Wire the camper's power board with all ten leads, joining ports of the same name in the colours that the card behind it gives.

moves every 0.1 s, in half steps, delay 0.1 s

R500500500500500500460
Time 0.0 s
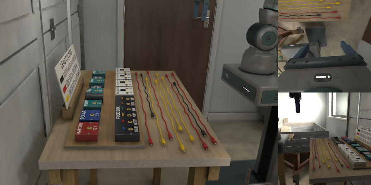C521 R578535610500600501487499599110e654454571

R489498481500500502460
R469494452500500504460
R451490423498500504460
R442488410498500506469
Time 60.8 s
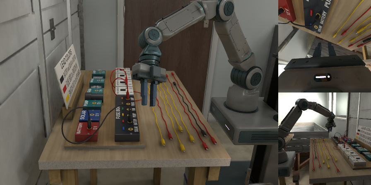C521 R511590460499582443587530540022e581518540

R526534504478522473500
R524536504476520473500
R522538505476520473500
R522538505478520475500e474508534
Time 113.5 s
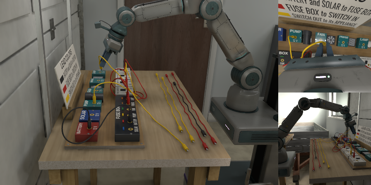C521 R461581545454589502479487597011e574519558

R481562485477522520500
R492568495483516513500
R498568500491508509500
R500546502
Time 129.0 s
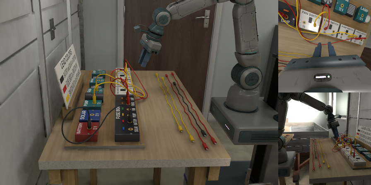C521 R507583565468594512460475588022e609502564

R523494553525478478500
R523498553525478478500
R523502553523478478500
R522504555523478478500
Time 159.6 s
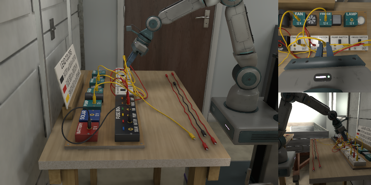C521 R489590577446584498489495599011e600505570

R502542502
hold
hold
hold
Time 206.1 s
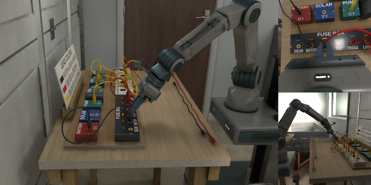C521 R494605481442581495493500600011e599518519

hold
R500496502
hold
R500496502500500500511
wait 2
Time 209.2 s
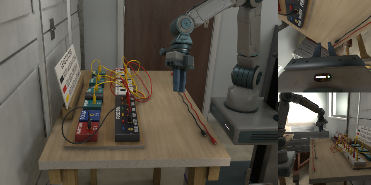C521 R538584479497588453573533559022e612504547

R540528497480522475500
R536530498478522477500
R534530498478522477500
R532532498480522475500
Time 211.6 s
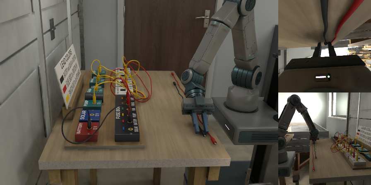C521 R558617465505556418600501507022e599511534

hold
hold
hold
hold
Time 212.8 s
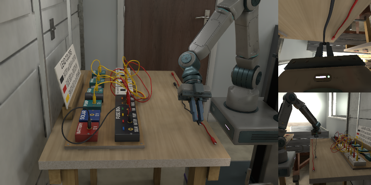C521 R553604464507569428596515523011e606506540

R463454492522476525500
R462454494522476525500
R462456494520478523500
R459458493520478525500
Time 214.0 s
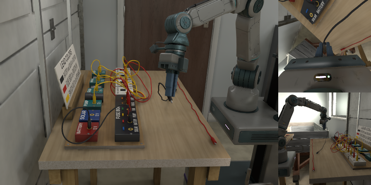C521 R525581460489594466558534574011e604512528

R447492491520478525500
R447496491520478525500
R447498491522478525500
R449502491522478525500
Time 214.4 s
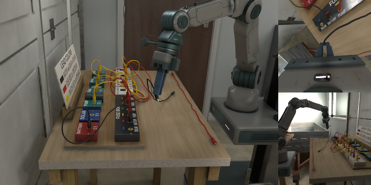C521 R514579458477595478539530587011e600516521

R449506491520478525500
R451512491520478525500
R453518491520478525500
R461528490522478525500
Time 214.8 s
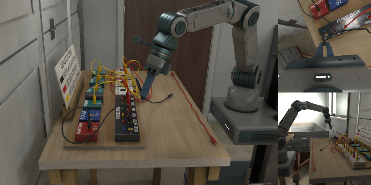C521 R504580457463592487520521596011e596522515

R468536494522478525500
R478544495522478525500
R488550497520478523500
R496558498513484517500
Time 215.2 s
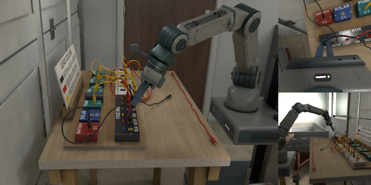C521 R497587455449586495502507600011e597526510

R498562502507492510500
R500542502
hold
R500498502500500500500
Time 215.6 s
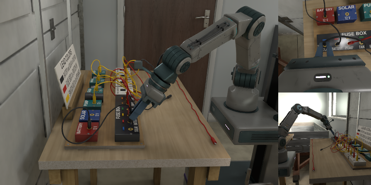C521 R496598455443582496493500600011e599528506

R500500500
R500502500
R500510500
R498520500
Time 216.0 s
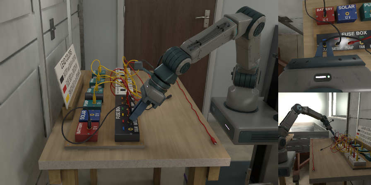C521 R496598455443582496493500600011e599528506

R498522500
R500518500
R500514500
R500514500
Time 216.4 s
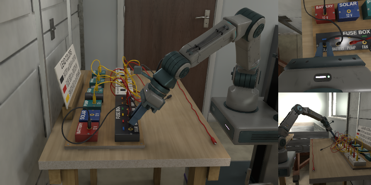C521 R496602455443582496493500600011e598529505

R500512500
hold
hold
R500514502
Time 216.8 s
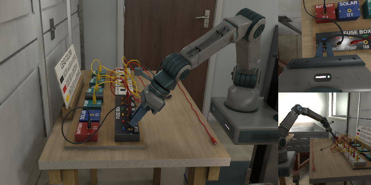C521 R496603455442581496493500600011e598529504

R500522502
R500526502
R500530502
hold
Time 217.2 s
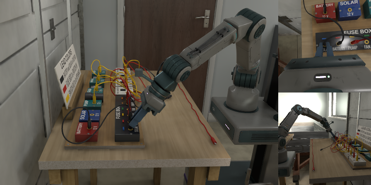C521 R496604455442581495493501600011e599529504

hold
R500510500
R500498500
R500496500
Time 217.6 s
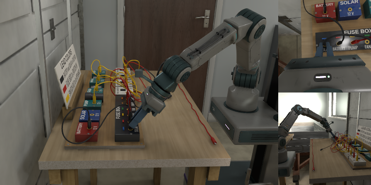C521 R496605455442581496493500600011e599529504

hold
R500496502
hold
R500496502500500500511
hold
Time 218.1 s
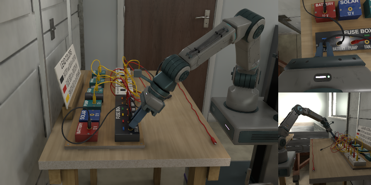C521 R496605455443582496493500600011e598529504

hold
hold
hold
hold
R518472505
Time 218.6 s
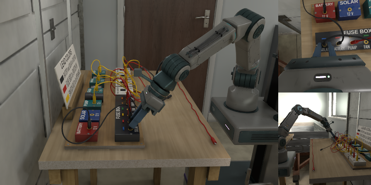C521 R496604455443582496493500600022e598529505

R537446512502498498500
R545432521507492490500
R540442531515488477500
R535446540516486471500
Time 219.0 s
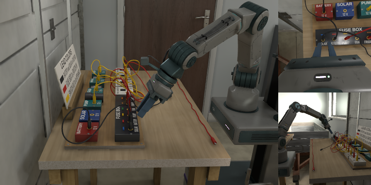C521 R503594458447585497490497599022e602524509

R533450546518484469500
R532458554518484469500
R530468560518484467500
R528476566518484469500
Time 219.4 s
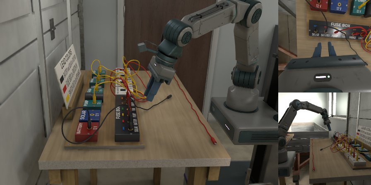C521 R510584468467594504477488597022e599519517

R524484569518484469500e485496517
R523494573518484469500e485500513
R523498575518484469500
R521502575518486469500
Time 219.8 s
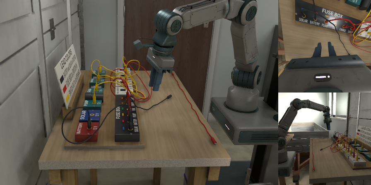C521 R515582483487598513463483591022e596517522

R519504575518486469500
R519508575518484469500
R519508575518484471500
R519510573518484471500
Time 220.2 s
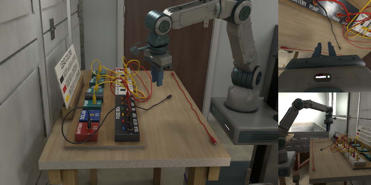C521 R520583498507596526449481584022e592518525

R519512573520484469500
R521518573520484469500
R521522571518484471500
R520528569518486471500
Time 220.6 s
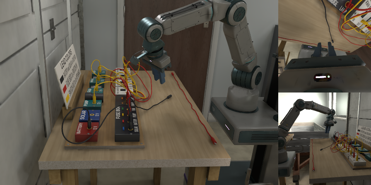C521 R524586513523589540436483575022e588519527

R518532565518486469500
R518540561518484469500
R518546559518484471500
R520548555518484471500
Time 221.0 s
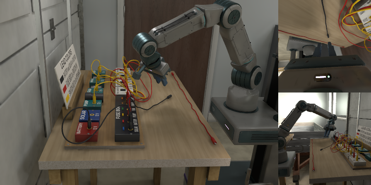C521 R528593527537576554425490565022e584522527

R517552553518484471500
R517554549514486475500
R517550545513490479500e481524483
R510532529507494488500
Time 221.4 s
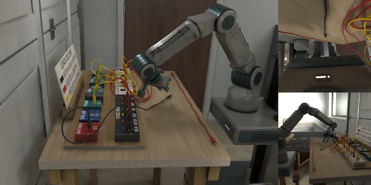C521 R531603536543562565418497557022e579526525

hold
hold
hold
hold
hold
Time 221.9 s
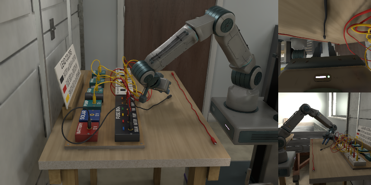C521 R532607540545558568416500555022e577528523

R516512523
R531524546
R531530548
R522532535
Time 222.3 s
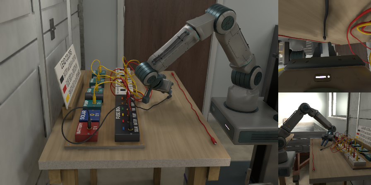C521 R536610546545558568416500555022e579527524

R513532521
R509526513
R502518504
R500510500
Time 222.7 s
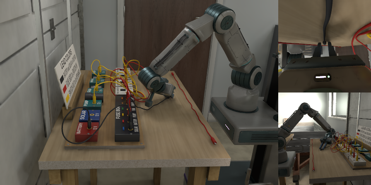C521 R539616550545558568416500555022e578526525

hold
hold
R500504500500500500478
hold
hold
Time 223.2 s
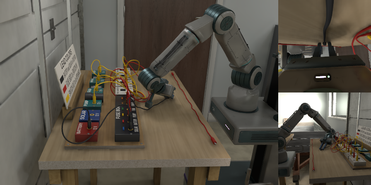C521 R539617550545557569416499555012e578527525

R502504498
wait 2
R495472492494504506500
R487440487491506513500
R475416480487510523500
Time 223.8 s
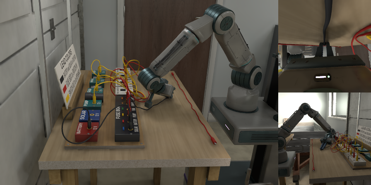C521 R538615549545558568417499556011e579526526

R462414470484514527500
R453414461482516529500
R451418459482516529500
R447428453484516529500
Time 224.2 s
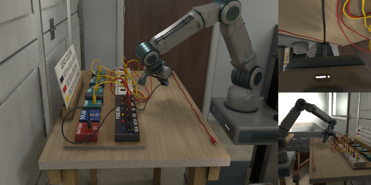C521 R531597544538573557423491563011e585518532

R440438448482516529500
R436452444482516529500
R434462442482516531500
R430474438482514531500
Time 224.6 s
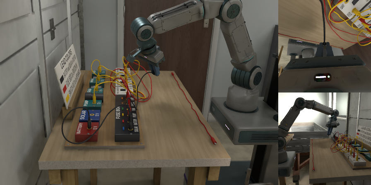C521 R519584533527586543434484574011e586517534

R430484436482514529500
R430492436482516529500
R430494436482516531500
R430496436482516531500
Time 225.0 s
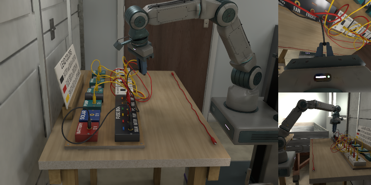C521 R505580520511595529447481582011e581521532

R430498436482516531500e482524477
R430498436482514531500
R432498436482514531500
R432498438482516531500
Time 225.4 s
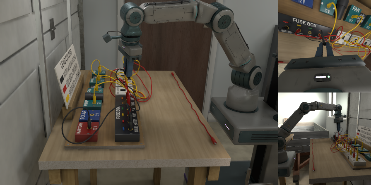C521 R490579507492598517461481590011e577526527

R432498438482516531500
R432498436482516531500
R432502438482516531500
R434514440482514529500
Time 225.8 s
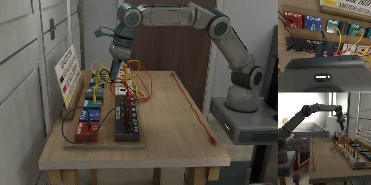C521 R476578494472596506475486596011e573532523

R438528442482514531500
R451550453482516531500
R466570468484516529500
R483580487487510521500
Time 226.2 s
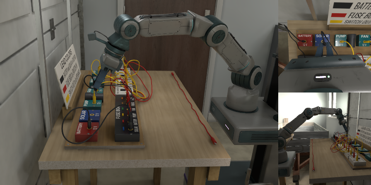C521 R463584482452588499488495599011e571537518

R494578498493506512500
R502548502
R502518502
hold
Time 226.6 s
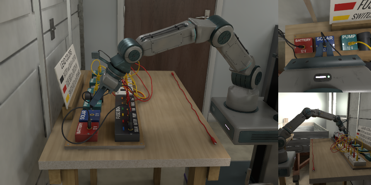C521 R461598480443582496493500600011e575537515

hold
R502514502
R502524502
R500524502
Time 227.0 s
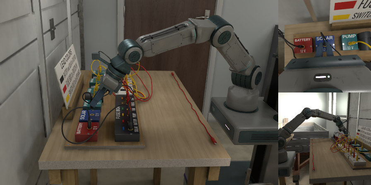C521 R461599480443582496493500600011e575537515

R500518500
R500516500
R500516502
hold
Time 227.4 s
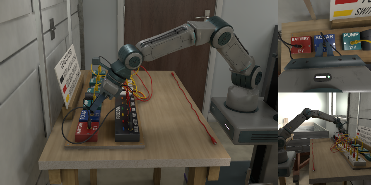C521 R461603480443582496493500600011e574538514

hold
hold
R500516502
R500524502
R500530502
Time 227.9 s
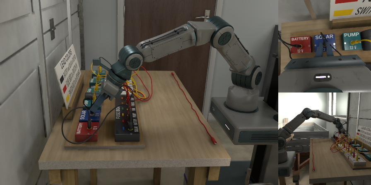C521 R461603480442581496493500600011e574538514

R500536502
hold
hold
R500512502
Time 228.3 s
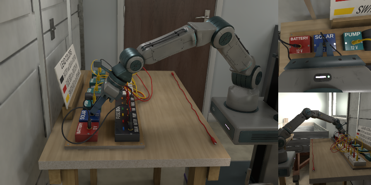C521 R461605480441580495493501600011e575538514

R500500502
R500498502
hold
hold
